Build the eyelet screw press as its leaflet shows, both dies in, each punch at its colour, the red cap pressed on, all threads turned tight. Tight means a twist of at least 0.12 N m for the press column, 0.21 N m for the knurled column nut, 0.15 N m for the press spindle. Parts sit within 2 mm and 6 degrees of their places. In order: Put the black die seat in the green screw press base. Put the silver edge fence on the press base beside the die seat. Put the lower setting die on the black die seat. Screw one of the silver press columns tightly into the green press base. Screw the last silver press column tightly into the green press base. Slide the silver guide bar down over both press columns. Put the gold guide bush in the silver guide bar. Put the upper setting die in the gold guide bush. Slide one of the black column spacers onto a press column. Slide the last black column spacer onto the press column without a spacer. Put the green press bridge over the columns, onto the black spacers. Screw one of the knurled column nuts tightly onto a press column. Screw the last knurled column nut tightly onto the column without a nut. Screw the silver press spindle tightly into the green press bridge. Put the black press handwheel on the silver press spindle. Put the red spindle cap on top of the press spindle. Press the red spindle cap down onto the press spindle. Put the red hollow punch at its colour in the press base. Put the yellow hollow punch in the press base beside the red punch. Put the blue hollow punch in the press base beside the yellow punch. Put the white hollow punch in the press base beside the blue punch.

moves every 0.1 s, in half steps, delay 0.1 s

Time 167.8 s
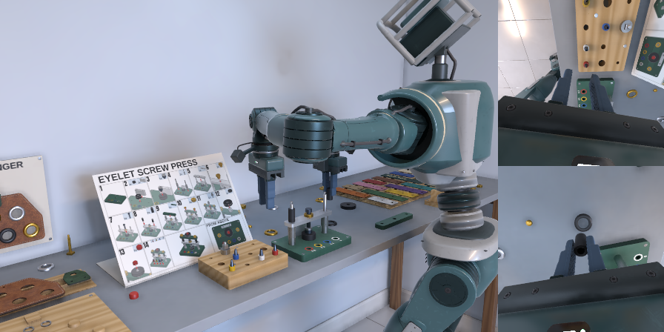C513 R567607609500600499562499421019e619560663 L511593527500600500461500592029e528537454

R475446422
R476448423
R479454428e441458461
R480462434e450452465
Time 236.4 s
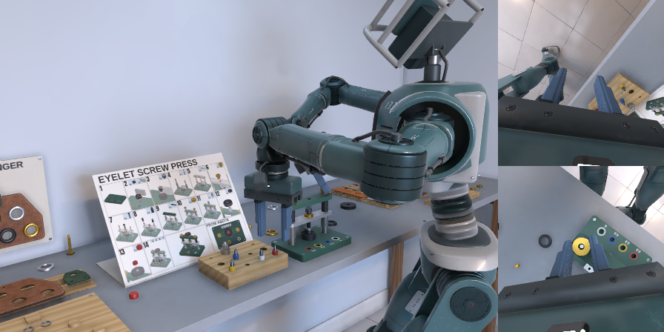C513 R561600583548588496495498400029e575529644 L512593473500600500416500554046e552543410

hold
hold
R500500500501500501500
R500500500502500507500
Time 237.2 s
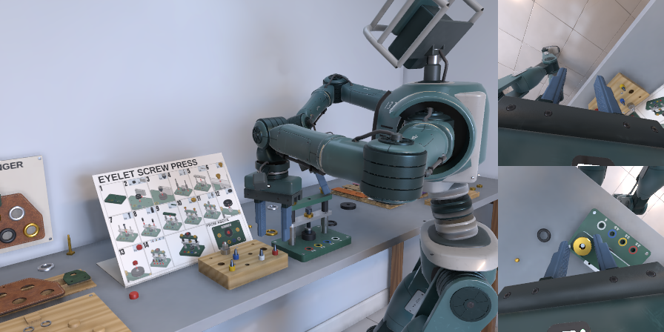C513 R560600583529596497495499400039e579526647 L512593473500600500416500554046e552543410

R499500499502500531500
R497502500500500530500
R497504500502500528500
R497502500502502525500
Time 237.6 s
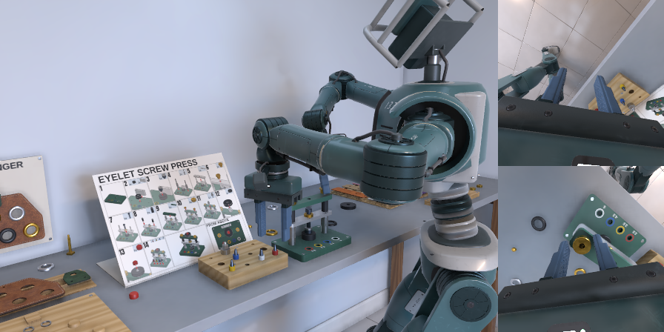C513 R560600583510600498495499400039e584525650 L512593473500600500416500554046e552543410

R499502499501502520500
R499502499501500511500
hold
hold
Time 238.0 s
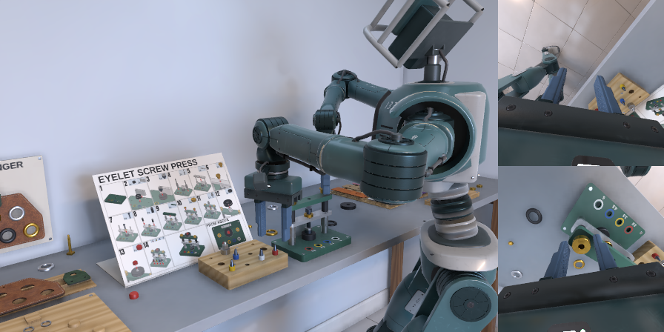C513 R560600583500600499494499400039e586524651 L512593473500600500416500554046e552543410

R500500500500458500497e500498500
R500500500501416501500
R500500500500400500500e500500500
R500500500500398500500
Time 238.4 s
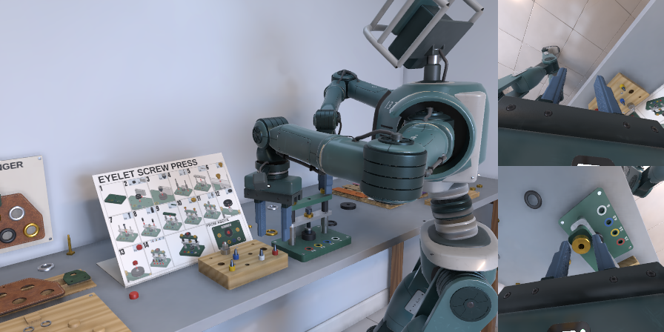C513 R560600583500600499543499410036e586524650 L512593473500600500416500554046e552543410

R500500500500400500500
R501500501500400500500e501502501
R500500500500400500500
R500500500500400500500
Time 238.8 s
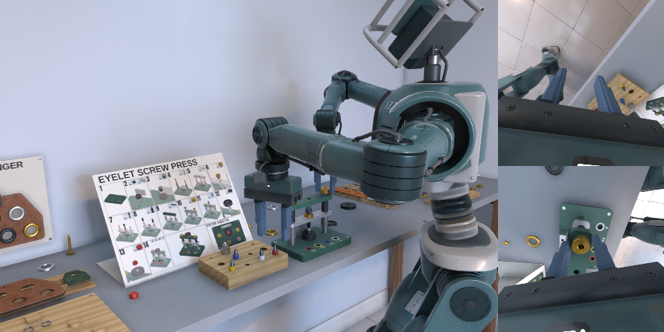C513 R560600583499600499593500464036e586525651 L512593473500600500416500554046e552543410

R500502500500398500500e500502500
R499500501500400500500
R500500500500398500500
R500500500500398500500
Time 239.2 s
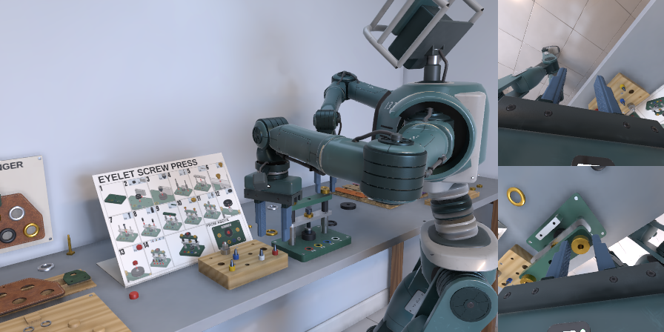C513 R560600583500600499592501539036e586526651 L512593473500600500416500554046e552543410

R500500500500400500500e500498500
R500500500500400500500
R500500500500400500500
R500500500500398500500
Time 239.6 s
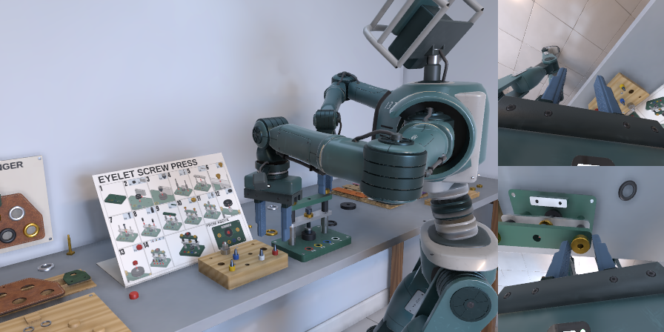C513 R560600583500600499531501595036e586527651 L512593473500600500416500554046e552543410

R500500500500398500500e500498500
R500500500500400500500
R500500500500400500500
R500500500500400500500
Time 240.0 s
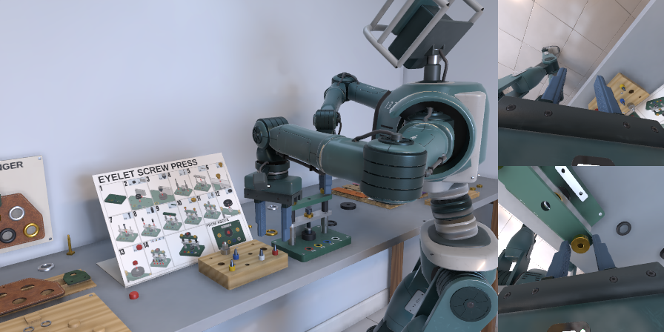C513 R560600583500600499466501594036e586527652 L512593473500600500416500554046e552543410

R500500500501400501500e497498497
R500500500501406501500
R500500500500440500500
hold
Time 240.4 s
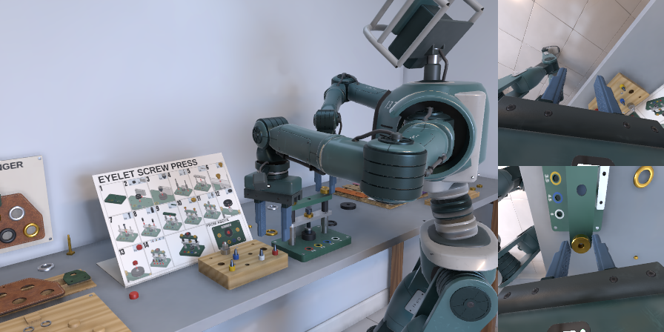C513 R560600583499600499417500556036e586527652 L512593473500600500416500554046e552542410

hold
hold
R500500500501500499464
hold
R500500500500500500500
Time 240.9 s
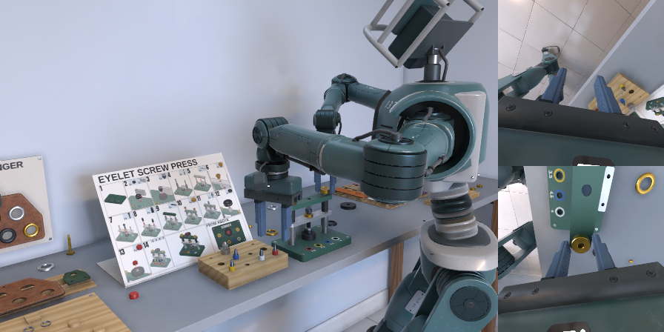C513 R560600583500600499416500554027e586527651 L512593473500600500416500554046e552542410

hold
hold
hold
R500500500500526500500
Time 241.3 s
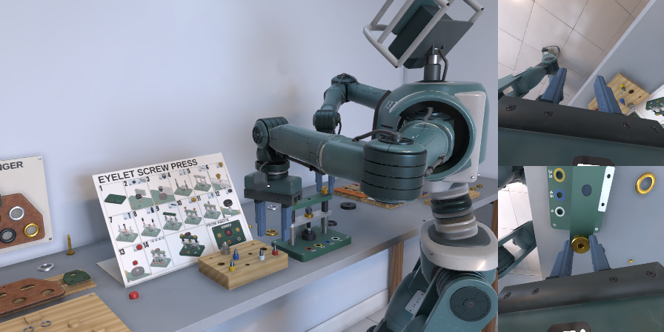C513 R560600583500600499416500554027e586527651 L512593473500600500416500554046e552542410

R500500500500568500500
R500500500500598500500e500494497
R500500500500608500500
R500500500500610500500
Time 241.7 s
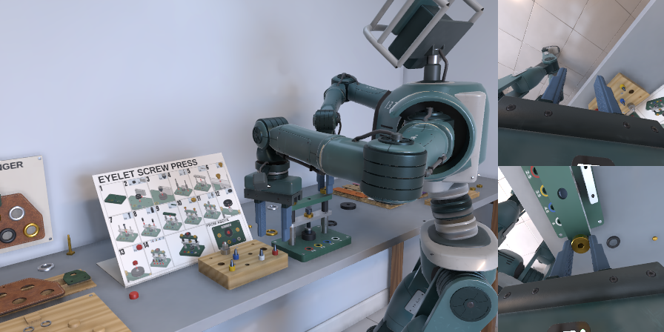C513 R560601583500600499465501594027e586527651 L512593473500600500416500554046e552543410

R500500500500610500500e500496500
R500500500501608501500
R500500500501610501500
R499500501500610500500e501494499
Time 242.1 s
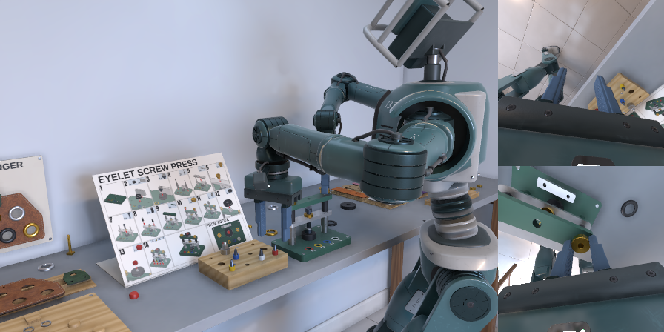C513 R560601583499600499555501584027e586527651 L512593473500600500416500554046e552542410

R500500503500610500500
R500500503500610500500
R500500503500610500500e501498501
R500500503500608500500
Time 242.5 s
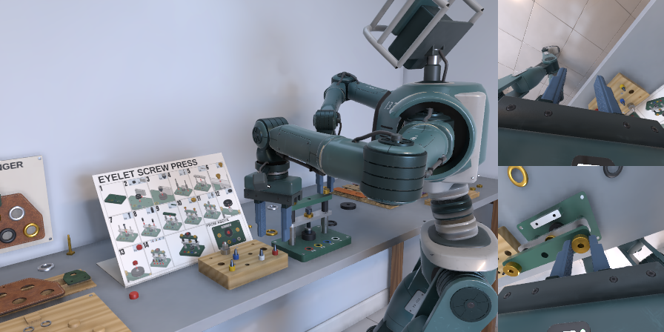C513 R560601583500600498596501527027e586526651 L512593473500600500416500554046e552543410

R500500503500610500500e501492499
R500500503501610499500
R500500503501608499500
R503500503500610500500e501498499
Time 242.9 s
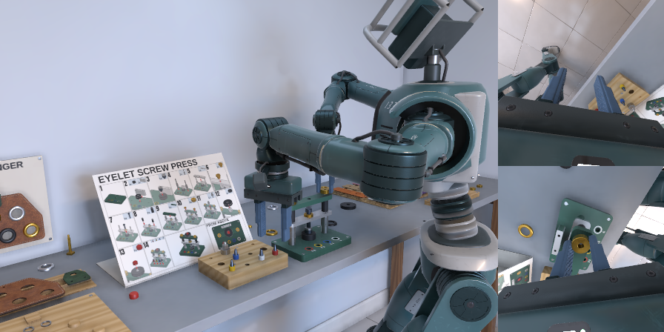C513 R559601583500600498579499439027e586525651 L512593473500600500416500554046e552543410

R503500503500610500500
R503500503501608499500e498492496
R503500503501608499500
R503500503501610499500
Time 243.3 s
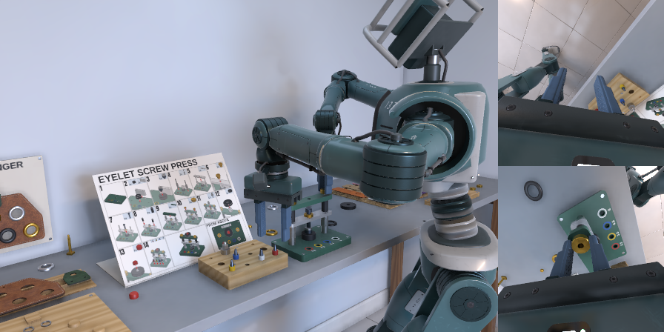C513 R559601583499600499509499400027e586524651 L512593473500600500416500554046e552543410

R503500503501610499500e499496499
R503500500500608500500
R503500500500610500500e500492497
R503500500499610499500
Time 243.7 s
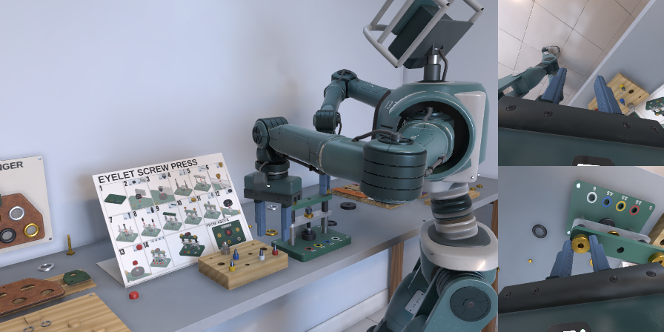C513 R559601583499600499441499419027e586523650 L512593473500600500416500554046e552543410

R503500500499610499500
R503500500500608500500e500494500
R503500500500608500500
R501500499500584500500
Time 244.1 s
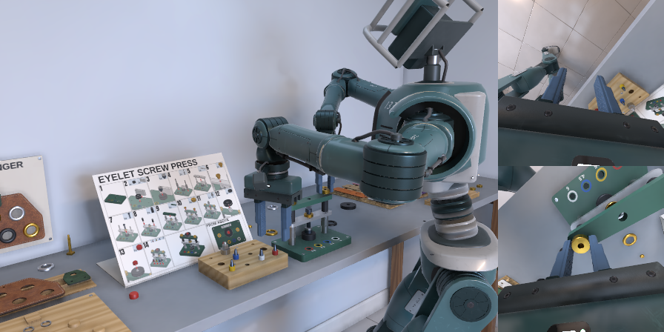C513 R560601583499600499400499496027e586523650 L512593473500600500416500554046e552543410

R500500500500540500500
hold
R500500500500502500500
hold
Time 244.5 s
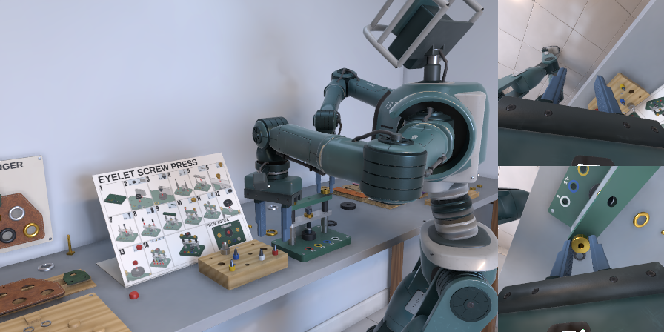C513 R560601583500600499400500507027e586523650 L512593473500600500416500554046e552543410

hold
R500500500500454500510e501496501
R501500499500408500500
R501500499500392500500
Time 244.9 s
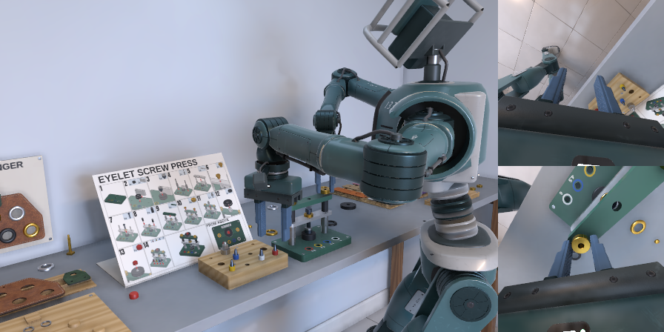C513 R560601583500600499407499464037e586523650 L512593473500600500416500554046e552543410

R500500500500390500500e500502500
R499500501500390500500
R500500500500392500500
R500500500500392500500
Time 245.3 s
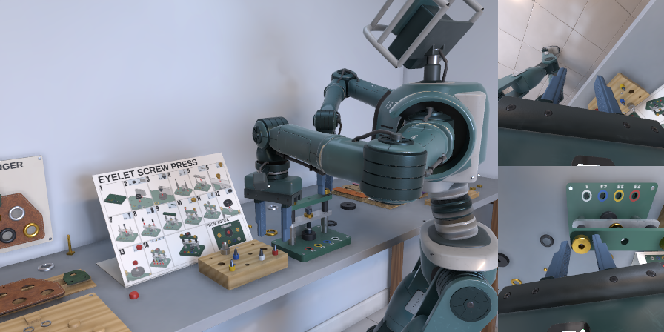C513 R560601583500600499463499407037e586524650 L512593473500600500416500554046e552543410

R500500500500392500500e500500500
R500500500500392500500
R500500500500390500500
R500500500500392500500e500502500
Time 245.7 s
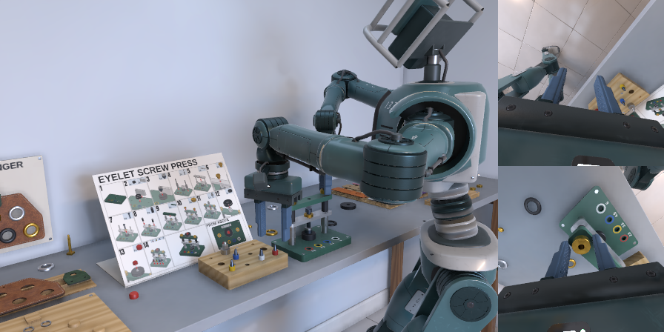C513 R560601583500600499534499406037e586525651 L512593473500600500416500554046e552543410

R500500500500392500500
R500500500500390500500
R500500500500390500500e500502500
R500500500500392500500
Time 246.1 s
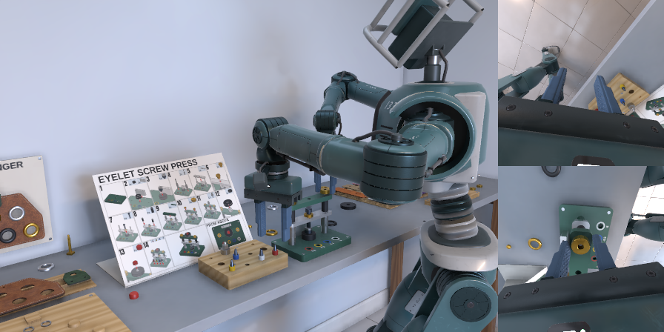C513 R560601583500600499592500461037e586525651 L512593473500600500416500554046e552543410

R500500500500392500500
R500500500500390500500e500500500
R500500500500390500500
R500500500500390500500
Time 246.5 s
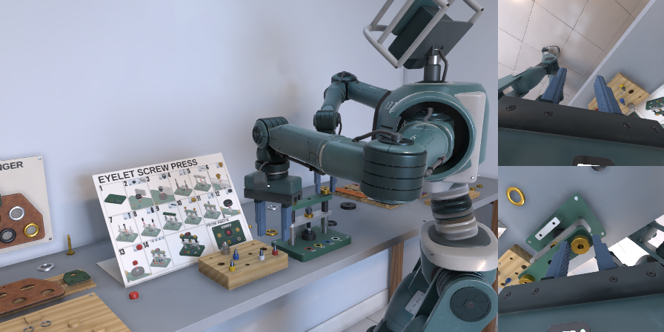C513 R560601583499600499591501541037e586526651 L512593473500600500416500554046e552543410

R500500500500392500500
R500500500500392500500e500500500
R500500500500390500500
R500500500501390499500
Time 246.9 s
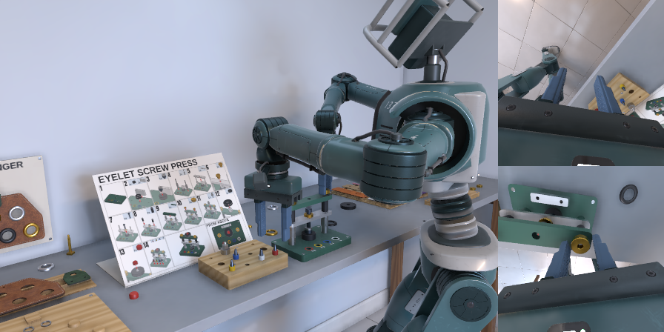C513 R560601583499600499532501595037e586527651 L512593473500600500416500554046e552543410

R500500500501390499500e497498497
R500500500500390500500
R500500500500392500500
R500500500500392500500
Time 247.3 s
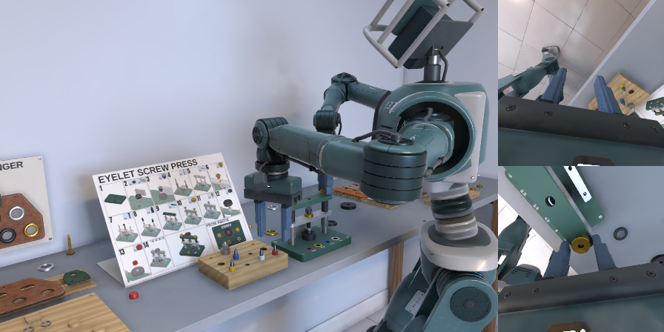C513 R560601583500600499443500582037e586527651 L512593473500600500416500554046e552543410

R499500501500400500500e501500501
R500500500500438500500
R500500500500478500500
hold
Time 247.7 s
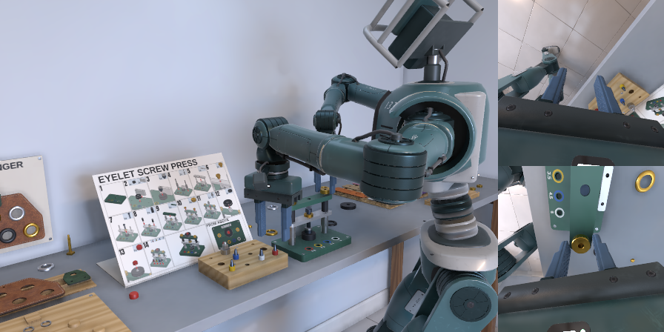C513 R560601583499600499417500555037e586527651 L512593473500600500416500554046e552543410

hold
R500500500500502500463
hold
R500500500500500500500
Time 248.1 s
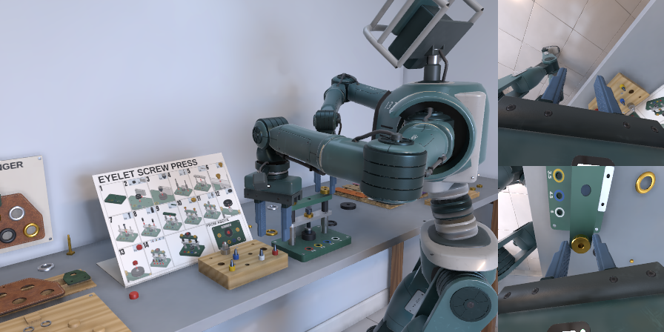C513 R560601583499600499417500556028e586527651 L512593473500600500416500554046e552543410

hold
R500500500500508500500
R500500500500546500500
R500500500500586500500e500498500
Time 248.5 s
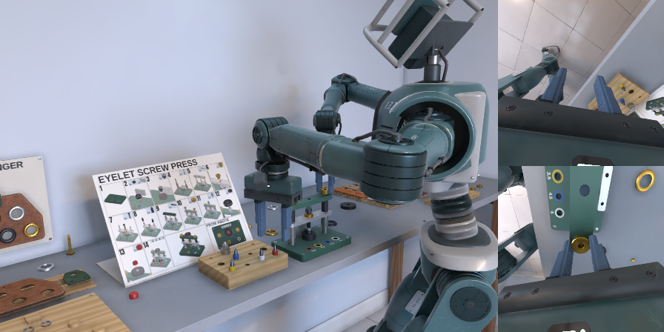C513 R560601583500600499426500567027e586528651 L512593473500600500416500554046e552543410

R500500500500604500500
R500500500500608500500e498494496
R500500500500610500500
R500500500500610500500
